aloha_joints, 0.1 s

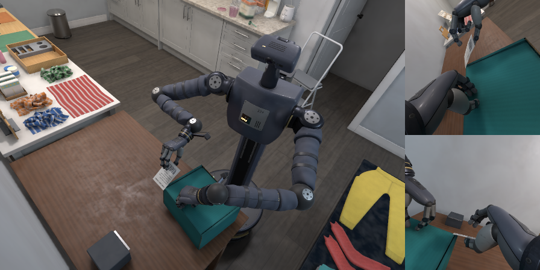R joints 36 59 -61 142 -14 -78 99, 491 -188 208, 63 19 -75, 77 -29 58, 31, tips 15 24 124, 24 70 125, 7 70 125, -10 40 66, -21 39 60. L joints 74 20 -75 79 -86 65 144, 553 -32 154, 0 0 -100, -3 100 0, 14, tips 14 -32 124, 21 -61 125, 4 -61 125, -13 -62 122, -27 -64 109. Torso joints 703. Base. Camera 993 201 1057, -63 -32 -71, -55 83 11
[1.291, 0.347, -1.306, 1.373, -1.497, 1.133, 2.511, 0.15, 0.014, -0.032, 0.124, 0.021, -0.061, 0.125, 0.004, -0.061, 0.125, -0.013, -0.062, 0.122, -0.027, -0.064, 0.109, 0.631, 1.037, -1.072, 2.486, -0.250, -1.362, 1.726, 0.33, 0.015, 0.024, 0.124, 0.024, 0.070, 0.125, 0.007, 0.070, 0.125, -0.010, 0.040, 0.066, -0.021, 0.039, 0.060, 0.703, 0.000, 0.000, 0.000]

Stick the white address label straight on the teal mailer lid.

[1.290, 0.347, -1.307, 1.370, -1.497, 1.134, 2.507, 0.16, 0.013, -0.031, 0.124, 0.021, -0.060, 0.125, 0.004, -0.061, 0.125, -0.013, -0.062, 0.122, -0.028, -0.064, 0.109, 0.649, 1.152, -1.008, 2.430, -0.117, -1.220, 1.748, 0.33, 0.015, 0.023, 0.124, 0.024, 0.070, 0.125, 0.007, 0.070, 0.125, -0.010, 0.040, 0.066, -0.021, 0.039, 0.060, 0.703, 0.000, 0.000, 0.000]
